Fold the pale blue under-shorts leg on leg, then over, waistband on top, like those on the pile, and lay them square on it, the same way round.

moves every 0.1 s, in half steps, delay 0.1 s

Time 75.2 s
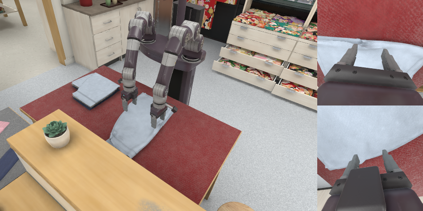C540 R463712491500600500441500420070e474609544 L508712458500600500441500420070e527600497

R495508507 L501508506
R497508505 L501508506
R499510504 L501508506
R499510504 L499510504
R498510506 L499510504
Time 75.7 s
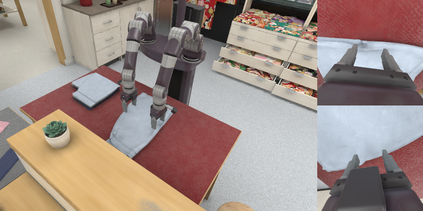C540 R462715492500600500441500420070e473611543 L508715459500600500441500420070e526601496

R495508507 L499508504
R497508505 L501508506
R498508506 L501508506
R499510504 L501510503
R499510504 L499510502
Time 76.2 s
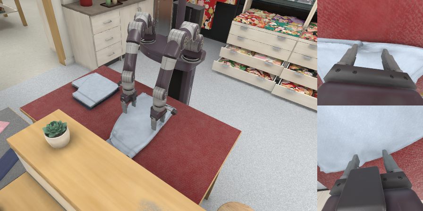C540 R462718493500600500441500420070e472613543 L508718460500600500440500420070e526603496

R501510503 L501510503
R501510503 L501508503
R501510503 L501508503
R499508502 L501508503
R499506502 L501506503
